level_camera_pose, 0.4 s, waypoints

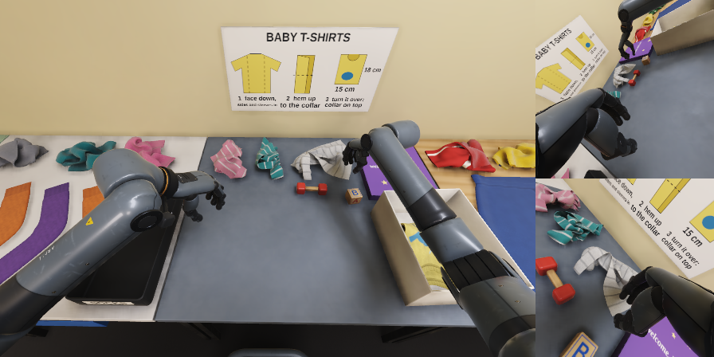R 292 567 556, 2 100 -4, -29 5 96, 28, tips 17 27 123, 26 71 124, 6 72 124, -15 71 121. L -145 467 311, 1 100 0, -67 0 -74, 36, tips 16 -20 124, 26 -72 125, 6 -73 125, -15 -73 121. Base. Head 0 49. Camera 659, 0 75 66, 100 0 0
R573642389502600496471505596028t500500500i500500500m500500500r500500500 L464617328501600500433500426036t500500500i500500500m500500500r500500500 B500500500 E500500

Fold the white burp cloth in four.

R573654399501600500474501597032t500496500i500501501 Li500501500m500501500
